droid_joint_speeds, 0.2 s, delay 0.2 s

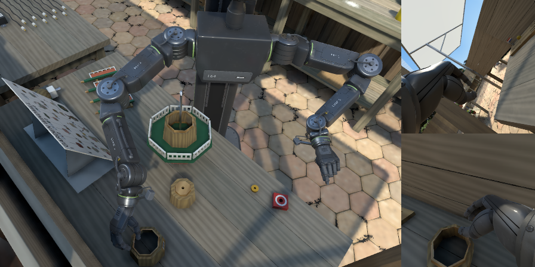R joints 75 46 -85 70 40 -40 99, 731 -313 122, 45 36 -82, 74 -67 11, 26, tips 13 20 105, 18 59 106, 3 59 106, -11 59 102, -23 60 92. L joints 96 79 -125 127 -26 -54 95, 537 325 168, 71 22 -66, -70 23 -68, 8, tips 12 -25 104, 13 -54 106, 5 -37 62, -8 -34 56, -18 -33 50. Torso joints 637. Base. Camera 949 -178 972, -59 7 -80, 2 100 8

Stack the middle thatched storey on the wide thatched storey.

[0.00, -0.01, 0.00, -0.01, 0.00, 0.00, -0.01, 0.68, 0.000, 0.000, 0.000, 0.000, 0.000, 0.000, 0.000, 0.000, 0.000, 0.000, 0.000, 0.000, 0.000, 0.000, 0.000, 0.00, 0.00, 0.00, -0.01, 0.00, 0.00, 0.00, 0.91, 0.000, 0.000, 0.000, 0.000, 0.000, 0.000, 0.000, 0.000, 0.000, 0.000, 0.000, 0.000, 0.000, 0.000, 0.000, 0.000, 0.000, 0.000, 0.00]
